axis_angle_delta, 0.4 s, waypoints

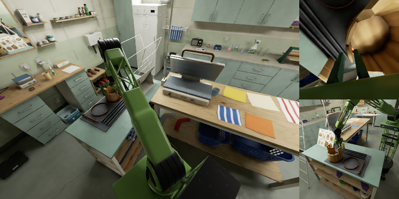R 980 -190 134, 0 0 -100, 100 9 0, 26. Base. Camera 3 141 952, 54 -47 -70, -66 -75 0

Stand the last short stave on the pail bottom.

position: -6.9 -5.8 2.1; rotation: -0.01 -0.01 1.00 11.7; gripper: 2.9
base: 0.0 0.0 0.0
